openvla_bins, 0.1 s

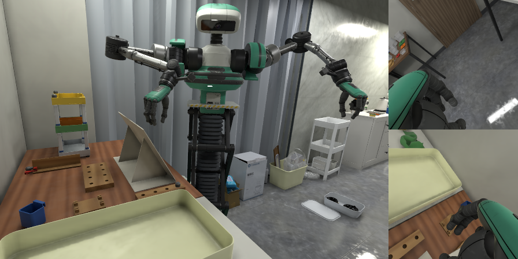R -139 -34 811, -6 97 25, -56 17 -81, 37, tips 15 21 124, 24 72 125, 6 73 125, -10 40 66, -21 39 59. L 642 -60 880, -5 97 25, -42 -25 87, 11, tips 15 -28 124, 16 -65 125, 6 -43 74, -10 -41 66, -21 -39 60. Base. Camera 479, 4 -97 -25

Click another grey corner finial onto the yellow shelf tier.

140 142 132 127 125 127 97 128 128 128 128 128 128 128 128 128 128 128 128 128 128 128 128 128 128 128 128 128 31 128 128 128 128 128 128 128 128 128 128 128 128 128 128 128 128 128 128
